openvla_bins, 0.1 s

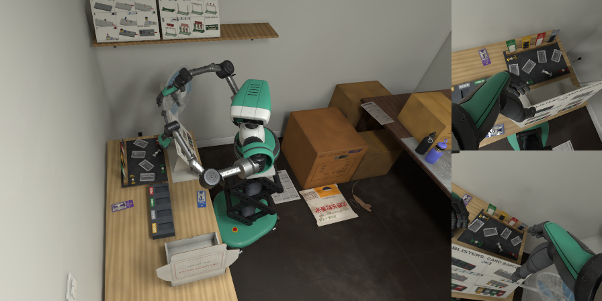R -339 -273 1798, -7 70 71, -99 3 -13, 96, tips 15 -12 123, 21 106 124, 4 106 125, -13 107 122, -28 104 102. L -327 -65 1761, 25 11 96, 87 -46 -17, 40, tips 15 -20 124, 21 -74 125, 4 -74 125, -12 -75 122, -27 -77 109. Base. Camera 1553, 7 -70 -71

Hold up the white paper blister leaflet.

128 128 128 128 128 128 255 128 128 128 128 128 128 128 128 128 128 128 128 128 128 128 128 128 128 128 128 128 106 128 128 128 128 128 128 128 128 128 128 128 128 128 128 128 132 107 128
